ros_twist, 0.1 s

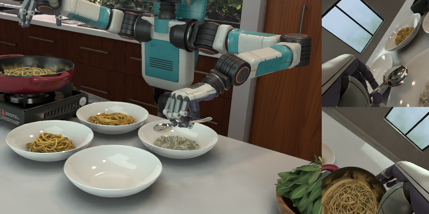R 558 -130 307, 0 0 -100, 99 -17 0, 93, tips 15 -10 122, 21 103 119, 4 105 123, -13 105 119, -28 101 98. L 576 399 102, 39 -3 -92, -78 53 -35, 0, tips 18 -32 104, 20 -49 107, 6 -30 90, -9 -33 100, -18 -32 71. Camera 1412 924 490, -78 -54 -32, -58 81 5

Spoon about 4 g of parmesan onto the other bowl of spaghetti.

right_twist: {linear: {x: 0.009, y: 0.006, z: -0.002}, angular: {x: 0.00, y: 0.00, z: 0.03}}
right_gripper: {position: 0.093}
right_thumb: {thumb_x: 0.000, thumb_y: 0.000, thumb_z: 0.000}
right_index: {index_x: 0.000, index_y: 0.000, index_z: 0.000}
right_middle: {middle_x: 0.000, middle_y: 0.000, middle_z: 0.000}
right_ring: {ring_x: 0.000, ring_y: 0.000, ring_z: 0.000}
right_little: {little_x: 0.000, little_y: 0.000, little_z: 0.000}
left_twist: {linear: {x: 0.001, y: 0.002, z: 0.000}, angular: {x: 0.00, y: 0.00, z: 0.00}}
left_gripper: {position: 0.000}
left_thumb: {thumb_x: 0.000, thumb_y: 0.000, thumb_z: 0.000}
left_index: {index_x: 0.000, index_y: 0.000, index_z: 0.000}
left_middle: {middle_x: 0.000, middle_y: 0.000, middle_z: 0.000}
left_ring: {ring_x: 0.000, ring_y: 0.000, ring_z: 0.000}
left_little: {little_x: 0.000, little_y: 0.000, little_z: 0.000}
